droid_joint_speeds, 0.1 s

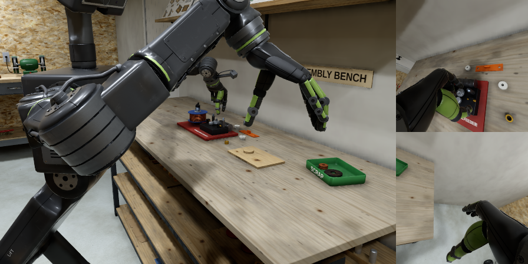R joints 100 52 -63 103 -105 98 -134, 500 -247 293, 0 0 -100, 100 0 0, 96, tips 15 -12 123, 21 106 124, 4 106 125, -13 107 122, -28 104 102. L joints 58 103 -56 111 60 -85 84, 339 599 128, 0 1 -100, -30 -95 -1, 28, tips 15 -17 124, 15 -77 126, 7 -43 72, -10 -41 62, -21 -39 57. Torso joints 387. Base. Camera 428 -825 435, -13 95 -27, 99 13 -1

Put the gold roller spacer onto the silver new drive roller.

[0.00, 0.00, 0.00, 0.00, 0.00, 0.00, 0.00, 0.00, 0.000, 0.000, 0.000, 0.000, 0.000, 0.000, 0.000, 0.000, 0.000, 0.000, 0.000, 0.000, 0.000, 0.000, 0.000, -0.11, -0.20, -0.03, 0.48, -0.20, 0.10, 0.14, 0.71, 0.000, 0.000, 0.000, 0.000, 0.000, 0.000, 0.000, 0.000, 0.000, 0.000, 0.000, 0.000, -0.005, 0.000, 0.011, 0.000, 0.000, 0.000, 0.00]
